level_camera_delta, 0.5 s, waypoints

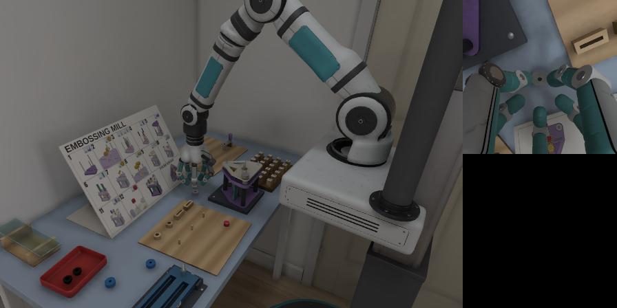R -95 624 978, 1 100 0, -96 1 27, 39, tips 0 -27 146, 26 -8 146, 16 22 146, -16 22 146, -26 -8 146. Base. Camera 686, 2 46 89, 100 -5 0

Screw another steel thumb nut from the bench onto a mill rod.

R500535500500500501499t500501500i499500500m499499500r501499500l501500500 B500500500
